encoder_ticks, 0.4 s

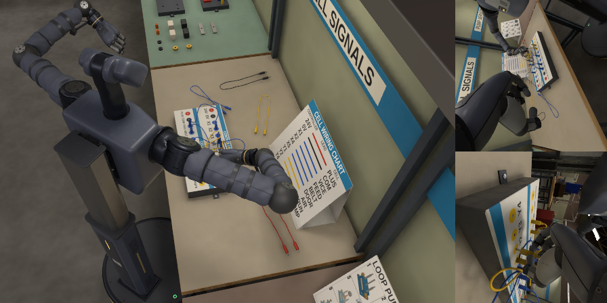R joints 55 80 -92 116 -37 49 9, 344 -198 80, 46 66 -59, -82 57 0, 0, tips 18 35 106, 19 56 108, 6 45 62, -10 43 56, -22 42 51. L joints 81 84 -71 89 -42 88 57, 458 401 291, 47 -31 -82, 51 86 -3, 13, tips 18 -28 107, 17 -67 108, 6 -43 75, -10 -40 66, -22 -39 60. Torso joints 748. Base. Camera -479 -737 1385, 52 33 -79, 54 -84 1
2679,2956,1003,3367,1629,2601,2146,0,18,35,106,19,56,108,6,45,62,-10,43,56,-22,42,51,2968,3004,1235,3063,1572,3051,2694,13,18,-28,107,17,-67,108,6,-43,75,-10,-40,66,-22,-39,60,748,0,0,2048

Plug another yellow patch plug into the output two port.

2675,2960,1002,3362,1633,2608,2137,1,20,51,97,22,40,98,6,44,63,-10,43,55,-21,41,52,2968,3003,1235,3062,1571,3052,2694,13,17,-28,107,17,-67,108,6,-43,75,-10,-40,66,-21,-40,59,748,0,0,2048
